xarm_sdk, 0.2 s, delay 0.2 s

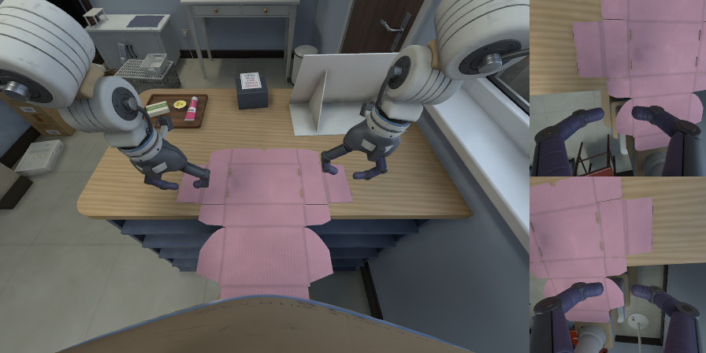R 366 -177 1020, 2 14 -99, -13 -98 -14, 35, tips 0 -27 130, 0 25 131. L 343 172 1006, 10 -14 -98, -1 -99 14, 35, tips 0 26 130, 0 -26 130. Base. Head 0 54. Camera 91 0 1404, 58 0 -82, 0 -100 0
right.set_servo_cartesian([365.7, -177.2, 1019.7, -172.1, 0.0, -7.7])
right.set_gripper_position(237)
right.move_thumb(0.0, -26.7, 130.1)
right.move_index(0.0, 25.1, 130.9)
left.set_servo_cartesian([343.5, 172.0, 1006.3, 171.7, -5.9, 0.4])
left.set_gripper_position(238)
left.move_thumb(0.0, 26.4, 129.8)
left.move_index(0.0, -25.5, 130.3)
base.move(0.0, 0.0, 0.0)
head.move(0.0, 54.5)

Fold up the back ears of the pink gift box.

right.set_servo_cartesian([365.0, -171.3, 986.7, -172.3, 0.2, 0.2])
right.set_gripper_position(244)
right.move_thumb(0.0, -26.8, 130.1)
right.move_index(0.0, 25.8, 131.0)
left.set_servo_cartesian([344.7, 172.3, 986.4, 171.8, -6.1, 0.4])
left.set_gripper_position(243)
left.move_thumb(0.0, 26.6, 129.8)
left.move_index(0.0, -26.0, 130.4)
base.move(0.0, -0.2, 0.0)
